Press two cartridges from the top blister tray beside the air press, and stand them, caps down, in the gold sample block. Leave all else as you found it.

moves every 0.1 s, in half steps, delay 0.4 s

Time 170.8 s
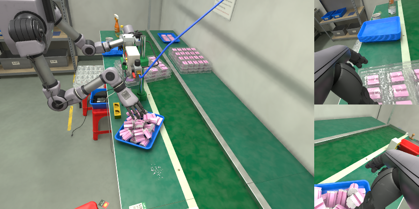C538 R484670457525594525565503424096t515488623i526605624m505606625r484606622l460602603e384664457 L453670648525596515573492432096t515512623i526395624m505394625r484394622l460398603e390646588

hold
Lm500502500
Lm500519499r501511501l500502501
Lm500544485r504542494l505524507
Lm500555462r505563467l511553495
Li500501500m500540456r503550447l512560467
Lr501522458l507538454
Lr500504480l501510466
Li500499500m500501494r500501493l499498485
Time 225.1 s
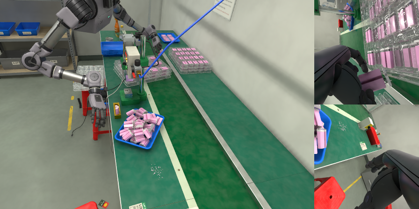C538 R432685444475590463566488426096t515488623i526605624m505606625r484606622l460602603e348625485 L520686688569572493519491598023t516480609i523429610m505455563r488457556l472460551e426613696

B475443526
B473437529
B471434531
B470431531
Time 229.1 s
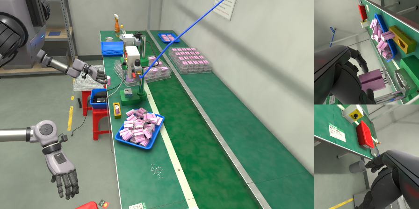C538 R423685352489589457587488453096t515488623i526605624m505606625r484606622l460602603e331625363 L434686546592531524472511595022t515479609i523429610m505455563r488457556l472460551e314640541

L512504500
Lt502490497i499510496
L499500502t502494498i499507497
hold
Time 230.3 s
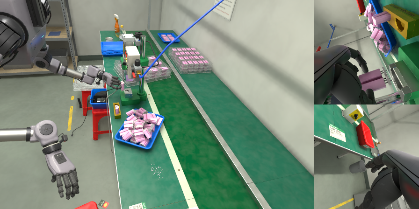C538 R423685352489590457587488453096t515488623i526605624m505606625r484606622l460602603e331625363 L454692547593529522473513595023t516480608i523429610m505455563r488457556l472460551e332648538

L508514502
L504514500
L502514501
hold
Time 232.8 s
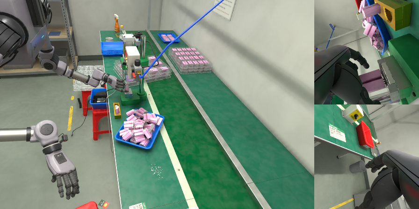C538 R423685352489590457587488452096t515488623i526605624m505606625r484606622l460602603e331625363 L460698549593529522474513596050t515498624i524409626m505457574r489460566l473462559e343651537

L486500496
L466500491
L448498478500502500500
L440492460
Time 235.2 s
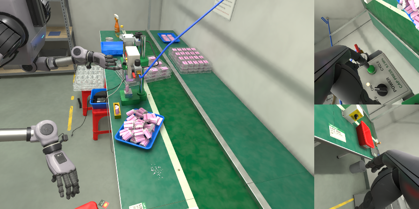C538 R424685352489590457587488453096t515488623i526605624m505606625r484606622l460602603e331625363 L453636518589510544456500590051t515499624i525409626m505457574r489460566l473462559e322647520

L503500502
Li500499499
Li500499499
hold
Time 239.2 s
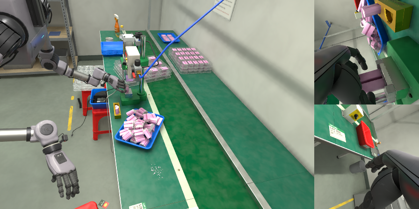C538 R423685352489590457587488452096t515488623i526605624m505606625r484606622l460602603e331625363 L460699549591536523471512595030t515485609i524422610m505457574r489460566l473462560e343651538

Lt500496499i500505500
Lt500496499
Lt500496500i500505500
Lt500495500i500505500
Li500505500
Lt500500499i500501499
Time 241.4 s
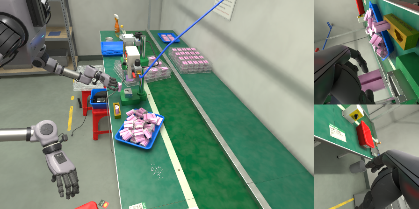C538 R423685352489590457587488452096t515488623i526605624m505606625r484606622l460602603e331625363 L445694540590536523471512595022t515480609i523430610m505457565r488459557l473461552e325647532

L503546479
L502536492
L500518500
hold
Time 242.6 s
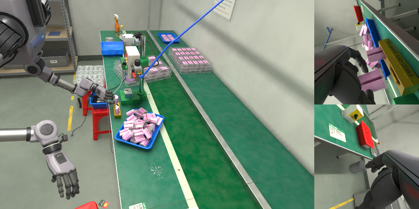C538 R423685352489590457587488452096t515488623i526605624m505606625r484606622l460602603e331625363 L444707522592533521474512596022t515480609i523430610m505456563r488458556l472460552e331650516

L500516500
L500516500
L500516500
L500516500
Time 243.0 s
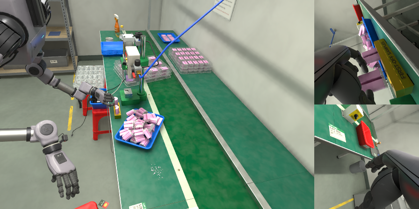C538 R423685352489590457587488453096t515488623i526605624m505606625r484606622l460602603e331625363 L444710521594526523473513596022t515480609i523430610m505456563r488458556l472460552e333651515

hold
hold
hold
L498502499t502493498i499507498
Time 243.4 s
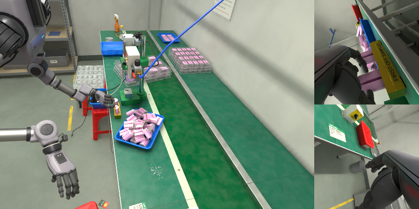C538 R423685352489590457587488452096t515488623i526605624m505606625r484606622l460602603e331625363 L444713521594526523473513596022t515480609i523430610m505456563r488458556l472460552e335651515

Lt499500500i500501500
Lt500501500i500499500
L500502500501500498500
Lt500502500i500498500
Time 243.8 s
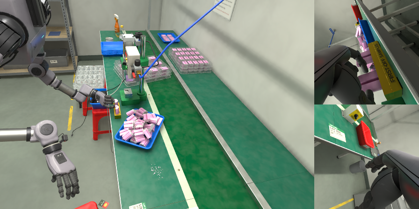C538 R423685352489590457587488452096t515488623i526605624m505606625r484606622l460602603e331625363 L444714521594526523473513595022t514480609i523430610m505456563r488458556l472460552e336651515

Lt501504500i501495500m500501504r500501504l500501503
Li501495500m500501507r500502506l500502505
Lt501501500m500501507r500502506l500502505
Lm500500506r500501506l500501504
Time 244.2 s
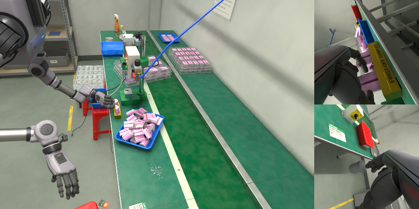C538 R423685352489590457587488452096t515488623i526605624m505606625r484606622l460602603e331625363 L444714521594525523473513596024t514481609i523429610m505456563r488458556l472460552e336651515

Lm500500504l500500503
hold
L498500499m500500502
L488498497t500500499l500500501
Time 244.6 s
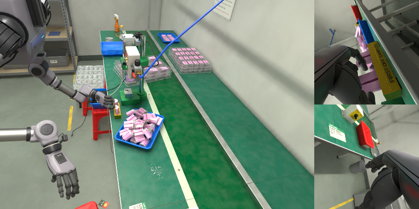C538 R423685352489590457587488452096t515488623i526605624m505606625r484606622l460602603e331625363 L444714521594525523473513596029t515484609i524424610m505457571r489460563l473463557e336651515

L469496493499500502500
L455488494499500506500
L450474498496500514500
L454458507495500520500
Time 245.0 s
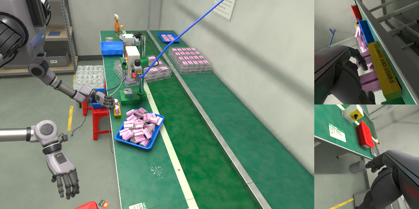C538 R424685352489590457587488452096t515488623i526605624m505606625r484606622l460602603e331625363 L443714521594525523473513596028t515483609i524424610m505457574r489460565l473462559e335651515

L455442513492500528500
L459434515493500531500
L459432515492500533500
L467442513492500528500
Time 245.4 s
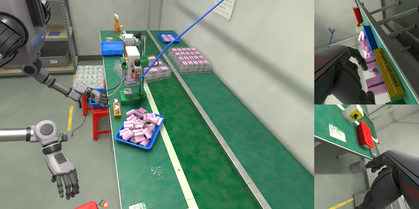C538 R423685352489590457587488452096t515488623i526605624m505606625r484606622l460602603e331625363 L434709521591534522472513595028t515483608i524424610m505457574r489460565l473462560e323647515

L475456511494500522500
L485474505495500513500
L493488503497500505500
hold
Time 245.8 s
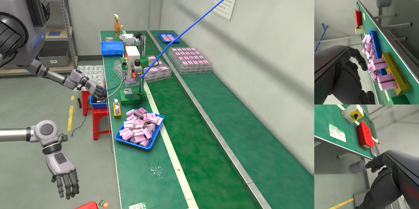C538 R423685352489590457587488452096t515488623i526605624m505606625r484606622l460602603e331625363 L425697523581555520469510595028t515484608i524424610m505457574r489460565l473462560e309640526

L501500498
hold
hold
hold
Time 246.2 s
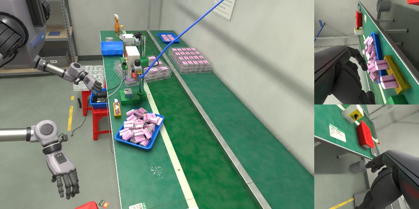C538 R423685352489590457587488452096t515488623i526605624m505606625r484606622l460602603e331625363 L423694524578560519468510594028t515484608i524424610m505457574r489460565l473462560e307637531

hold
hold
hold
hold
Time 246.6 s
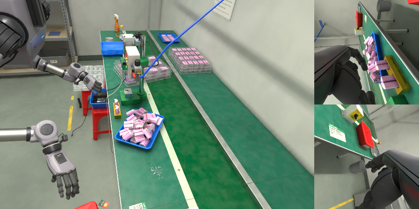C538 R423685352489590457587488452096t515488623i526605624m505606625r484606622l460602603e331625363 L423694524578560519469511594028t515484608i524424610m505457574r489460565l473462560e307637531

hold
hold
hold
hold
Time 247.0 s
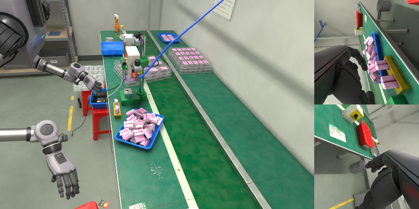C538 R423685352489590457587488452096t515488623i526605624m505606625r484606622l460602603e331625363 L423694524578560519469511594028t515484608i524424610m505457574r489460565l473462560e307637531

hold
hold
hold
hold
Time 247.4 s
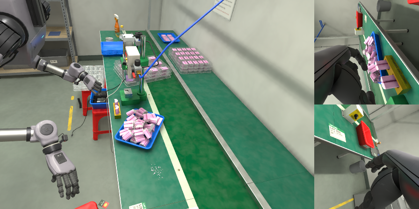C538 R423685352489590457587488452096t515488623i526605624m505606625r484606622l460602603e331625363 L423694524578560519469511594028t515484608i524424610m505457574r489460565l473462560e307637531

done
